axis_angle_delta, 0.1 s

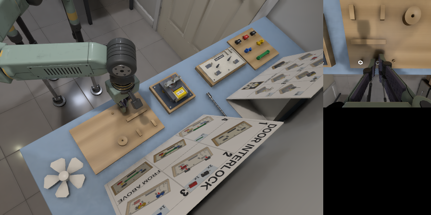R 703 186 31, 0 0 -100, 21 -98 0, 6. Camera 979 96 642, -32 31 -90, 42 89 16

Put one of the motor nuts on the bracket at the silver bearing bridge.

position: 0.0 0.0 0.7; gripper: 0.0
